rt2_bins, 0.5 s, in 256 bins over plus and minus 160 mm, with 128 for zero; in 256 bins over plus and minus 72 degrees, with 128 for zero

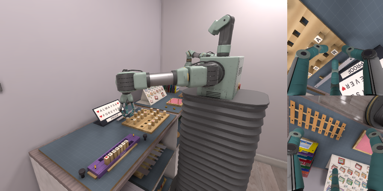R 471 -643 279, 0 0 -100, 0 100 0, 142, tips 0 -82 147, 71 41 147, -71 41 147. L 519 290 107, 0 1 -100, 14 99 1, 36, tips 0 26 146, 23 -14 147, -23 -13 146. Base. Camera -131 872 492, 62 -73 -28, -77 -64 -2

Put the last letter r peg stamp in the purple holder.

0 128 128 128 128 128 128 0 128 128 128 128 128 128 128 128 128 133 123 115 128 128 136 189 128 128 128 128 128 128 128 128 128 128 128 128
